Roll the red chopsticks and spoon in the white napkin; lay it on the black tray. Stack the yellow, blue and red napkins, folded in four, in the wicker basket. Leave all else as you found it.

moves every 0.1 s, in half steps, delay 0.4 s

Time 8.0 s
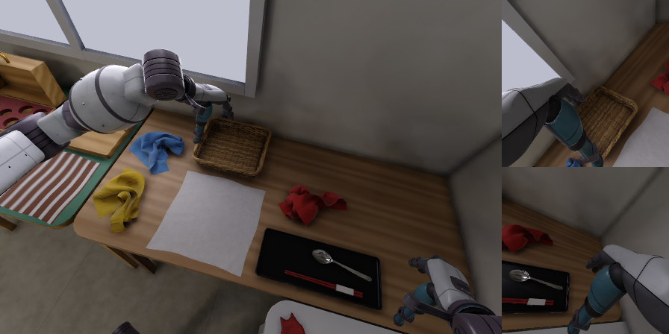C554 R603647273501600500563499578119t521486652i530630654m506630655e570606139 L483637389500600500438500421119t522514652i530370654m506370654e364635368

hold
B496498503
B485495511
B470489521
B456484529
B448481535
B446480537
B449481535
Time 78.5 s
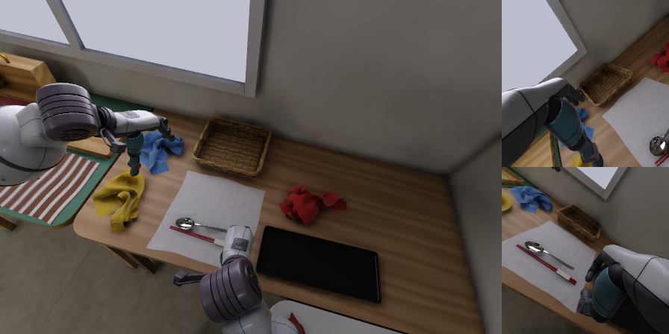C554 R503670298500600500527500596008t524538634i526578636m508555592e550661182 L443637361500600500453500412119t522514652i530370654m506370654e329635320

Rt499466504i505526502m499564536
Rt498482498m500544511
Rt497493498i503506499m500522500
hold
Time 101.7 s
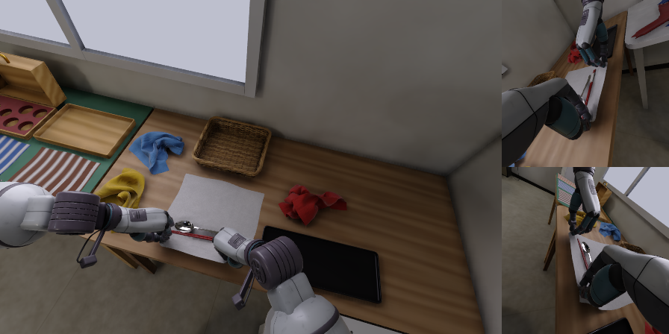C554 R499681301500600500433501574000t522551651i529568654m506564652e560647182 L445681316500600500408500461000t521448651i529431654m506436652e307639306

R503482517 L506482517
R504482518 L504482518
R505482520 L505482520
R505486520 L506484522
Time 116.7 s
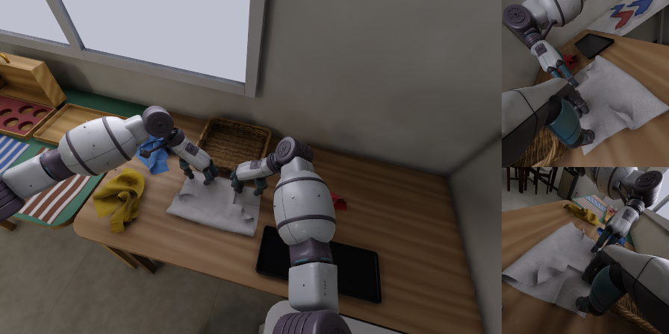C554 R514688361501600500404500527039t521528653i530587654m506587654e536632248 L468689373499600500404499527037t521471654i530413655m506414654e352641323

R498510501t500506499i500496500m500496500 Lt500494500i500506500m500505500
R498508501t500506500i500496500m500496500 L501510502t500493500i500507500m500505500
R499508503i500496500m500496500 Lt500493499i500508499m500505500
R501510502t500503500i500496500m500495500 Lt500493499i500509499m500505500
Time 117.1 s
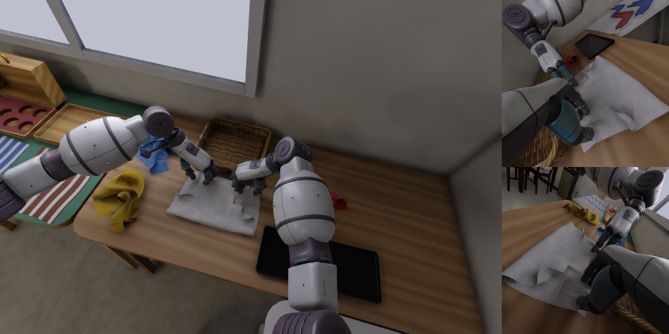C554 R514688361501600500404501527031t521531654i530583654m506582654e536632248 L468689373499600500404500527027t521466654i530417655m506420655e352641323

Rt500505500i500495500m500495500 L498512501t500494499i500509499m500505500
R500510500t500505500i500495500m500495500 Lm500505500
Rt500505500i500494500m500495500 L497512502501500502500t500496500i500508499m500505500
Rt500506500i500494500m500495500 Lt500497500i500502499m500505500
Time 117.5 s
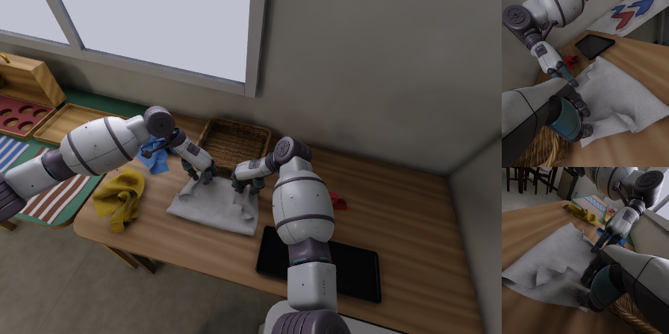C554 R513688361500600500404500527021t521537653i530579655m506577654e536632248 L469689373500600500404500527014t521459654i530422656m506427655e353641323

R503510501t500506500i500493500m500495500 Lt500497500m500506500
Rt500505500i500499499m500495500 Lt500496500m500505500
Rt500505500m500495500 L497510502t500496500
Rt500506500m500495500 Lt500496500
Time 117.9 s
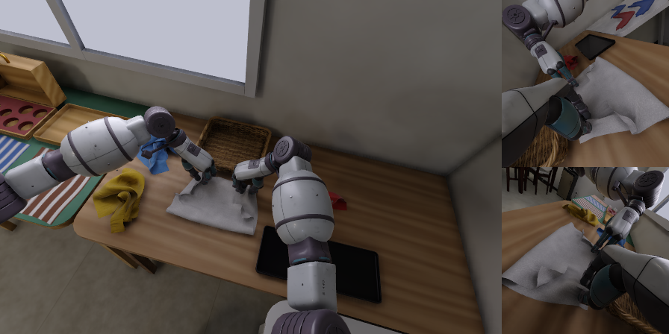C554 R513688361500600500404500527012t521541654i530575655m506571654e536632248 L469689373500600500404500527003t521453653i530427656m506433655e353641323

Rt500506500m500494500 Lt500494500
Rt500503499m500498499 Lt500495499i500504499m500503499
Rt500509497i500496499m500496498 Lt500490496i500507498m500505497
Rt500513495i500492498m500495497 Lt501485494i500510497m500508496
